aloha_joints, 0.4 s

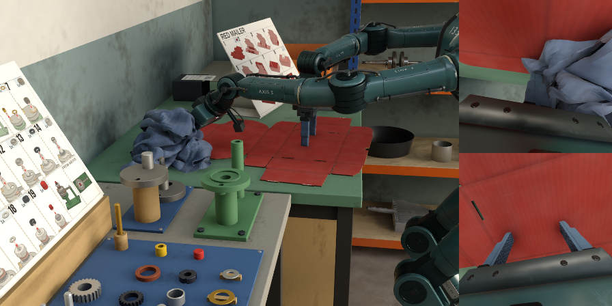R joints 88 -9 -95 60 -90 85 -112, 477 115 15, 1 0 -100, -3 100 0, 88. L joints 78 24 -73 37 74 -44 0, 775 264 42, 68 -15 -72, 20 98 -2, 0. Torso joints 285. Base. Camera 133 1597 523, 34 -87 -34, -93 -36 -3
[1.360, 0.414, -1.272, 0.641, 1.298, -0.772, 0.004, 0.00, 1.533, -0.163, -1.651, 1.051, -1.577, 1.484, -1.958, 0.80, 0.285, 0.000, 0.000, 0.000]

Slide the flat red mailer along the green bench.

[1.361, 0.403, -1.263, 0.610, 1.311, -0.771, -0.026, 0.00, 1.523, -0.116, -1.659, 1.134, -1.580, 1.474, -1.919, 0.80, 0.285, 0.000, 0.000, 0.000]
